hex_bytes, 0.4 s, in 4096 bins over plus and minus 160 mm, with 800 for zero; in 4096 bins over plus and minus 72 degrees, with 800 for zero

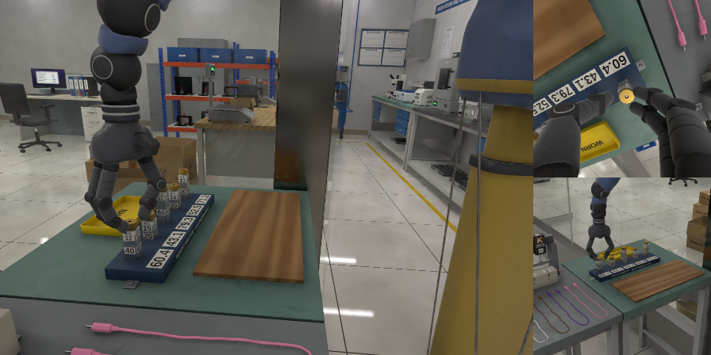R -246 264 567, 0 100 0, -59 0 -80, 29, tips 0 -26 177, 15 27 178, -15 24 178. Base. Camera 373, 1 31 95, 100 -3 0

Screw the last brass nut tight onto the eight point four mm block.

7F18307FD7FC7FA2F5D2C8008008008007E17F5800800800800800800
